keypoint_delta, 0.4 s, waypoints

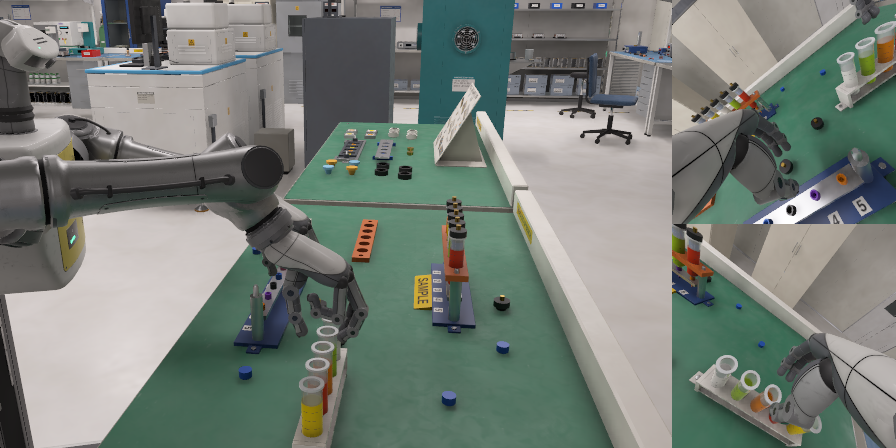R -19 416 761, 0 100 0, 99 0 -13, 41, tips 14 22 134, 26 79 135, 6 79 135, -11 44 71. L -90 462 1066, 0 100 0, -99 0 14, 44, tips 14 -21 135, 26 -81 136, 7 -81 135, -11 -44 71. Base. Camera 567, 0 33 94, 100 0 0

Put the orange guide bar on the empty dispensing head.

R500500500496500500504500499t500500500i500500500m500500500r500499499 L586515625489500502511500499t500506499i500495500m500494500r500500500 B500500500
